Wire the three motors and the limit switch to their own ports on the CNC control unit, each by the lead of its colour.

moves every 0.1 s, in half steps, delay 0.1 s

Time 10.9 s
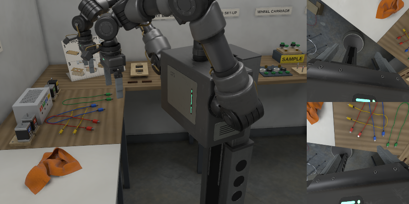C527 R417614576500600500457500590110e466536616 L462597474500600500457500590110e523517438

hold
B500500498
B500500494
B500500487
B500500481
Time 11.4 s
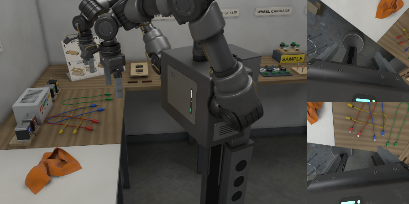C527 R418614577500600500458500591110e467536616 L462597474500600500458500591110e522517438

B500500474
R502500502 B500500468
R502500502 B500500462
B500500456
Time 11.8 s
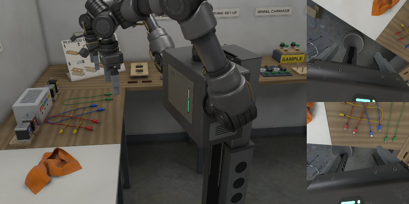C527 R424614588500600500465500594110e475536622 L459597482500600500465500594110e517517440

B500500451
L500500502 B500500445
B500500440
R502500502 B500500435
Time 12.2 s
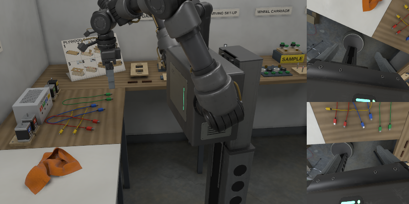C527 R437614606500600500480500598110e491536631 L456597496500600500480500598110e508517446

B500500432
B500500428
B500500423
B500500421
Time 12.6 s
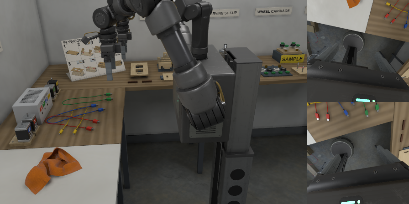C527 R459614628500600500500500600110e517536641 L455597516500600500500500600110e496517456

B500500418
B500500416
R502498500 B500500414
L502498500 B500500411
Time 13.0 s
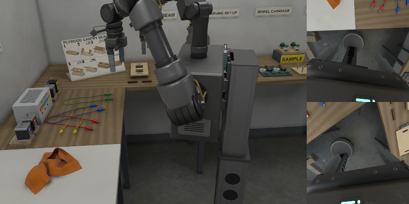C527 R489614646500600500524500597110e548536646 L459597539500600500524500597110e485517470

B500500412
B500500411
B500500410
B500500411
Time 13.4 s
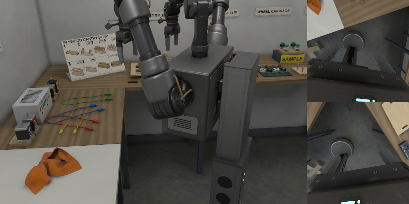C527 R527614658500600500548500588110e583536642 L470597561500600500548500588110e477517489

B500500413
L500500498 B500500414
B500500417
B500500418
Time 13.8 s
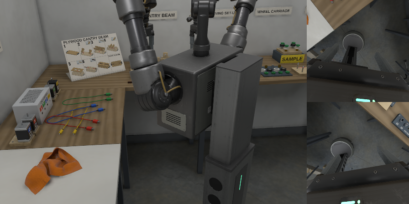C527 R564614659500600500568500573110e615536630 L485597580500600500568500573110e474517509

B500500421
B500500425
B500500428
B500500433
